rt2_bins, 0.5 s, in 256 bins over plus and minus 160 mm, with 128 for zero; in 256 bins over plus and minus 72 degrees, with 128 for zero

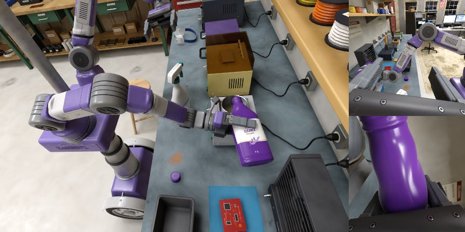R 725 -184 1050, 97 -21 -8, 4 -18 98, 64. L 427 97 1289, 3 -99 -12, -98 0 -20, 94. Camera 590 -604 1635, -17 63 -75, 98 7 -16

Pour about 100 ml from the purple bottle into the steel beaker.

0 128 127 130 125 127 128 108 128 128 128 128 128 128 0
